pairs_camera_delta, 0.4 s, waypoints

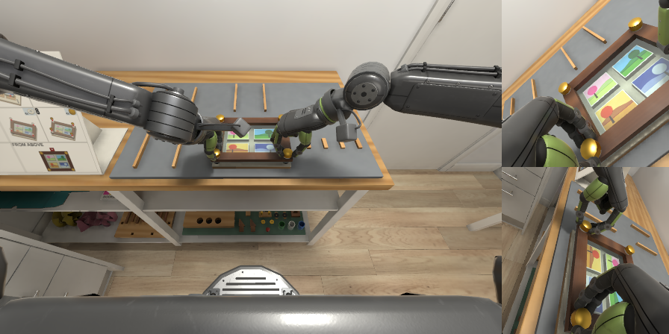R 98 -40 503, 1 60 80, -95 -25 20, 17, tips 14 30 124, 23 62 126, 6 64 125, -10 42 56, -22 41 51. L -96 -39 503, -1 60 80, -8 80 -59, 17, tips 16 -32 124, 24 -65 125, 6 -64 124, -10 -43 56, -22 -42 51. Base. Head 0 54. Camera 456, 0 -59 -81

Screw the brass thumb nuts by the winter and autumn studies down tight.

R: position x=+0 y=+1 z=-1 rotation rx=+0.0 ry=+19.3 rz=+25.9 grip=-15 thumb thumb_x=+2 thumb_y=+20 thumb_z=-6 index index_x=-2 index_y=-10 index_z=-3 middle middle_x=+0 middle_y=-10 middle_z=-4 ring ring_x=+0 ring_y=+0 ring_z=+0 little little_x=+0 little_y=+0 little_z=+0 | L: position x=+0 y=+1 z=+0 rotation rx=-0.6 ry=+18.9 rz=+25.4 grip=-15 thumb thumb_x=+1 thumb_y=-15 thumb_z=-5 index index_x=-2 index_y=+9 index_z=-3 middle middle_x=+0 middle_y=+6 middle_z=-2 ring ring_x=+0 ring_y=+0 ring_z=+0 little little_x=+0 little_y=+0 little_z=+0 | base forward=+0 left=+0 turn_left=+0.0 | head pan=+0.1 tilt=+0.0
